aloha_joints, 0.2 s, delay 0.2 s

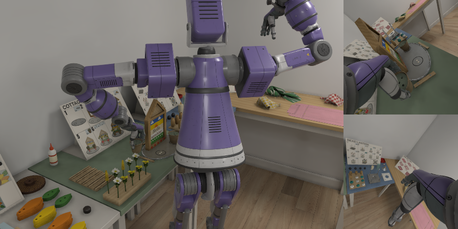R joints 136 82 -63 109 -82 113 -152, 301 -383 588, 0 0 -100, 100 0 0, 96, tips 15 -12 123, 21 106 124, 4 106 125, -13 107 122. L joints 55 93 -102 130 -6 -15 59, 234 278 79, 7 2 -100, -75 66 -3, 52, tips 19 -12 125, 21 -78 125, 4 -80 125, -12 -74 122. Torso joints 521. Base. Camera -1110 312 799, 91 -14 -39, -15 -99 0
[0.953, 1.621, -1.777, 2.271, -0.107, -0.262, 1.023, 0.54, 0.019, -0.012, 0.125, 0.021, -0.078, 0.125, 0.004, -0.080, 0.125, -0.012, -0.074, 0.122, 2.375, 1.439, -1.108, 1.908, -1.432, 1.965, -2.647, 1.00, 0.015, -0.012, 0.123, 0.021, 0.106, 0.124, 0.004, 0.106, 0.125, -0.013, 0.107, 0.122, 0.521, 0.000, 0.000, 0.000]

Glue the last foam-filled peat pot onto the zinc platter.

[0.893, 1.531, -1.903, 2.398, -0.461, -0.487, 1.254, 0.39, 0.017, -0.029, 0.123, 0.020, -0.073, 0.124, 0.005, -0.075, 0.124, -0.012, -0.070, 0.121, 2.375, 1.438, -1.108, 1.907, -1.433, 1.964, -2.647, 1.00, 0.015, -0.012, 0.123, 0.021, 0.106, 0.124, 0.004, 0.106, 0.125, -0.013, 0.107, 0.122, 0.521, 0.000, 0.000, 0.000]
